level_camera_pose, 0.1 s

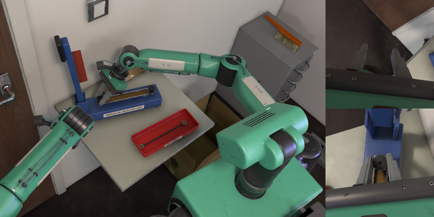R -102 1122 851, -48 82 -32, -57 -1 82, 26. L -216 1038 577, -41 91 10, 24 0 97, 46. Base. Camera 1216, 10 80 59, 99 -12 0
R474781463452582468443499582026 L446760394459591510524500597046 B500500500

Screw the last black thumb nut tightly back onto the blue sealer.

R475781463443581486475499597016
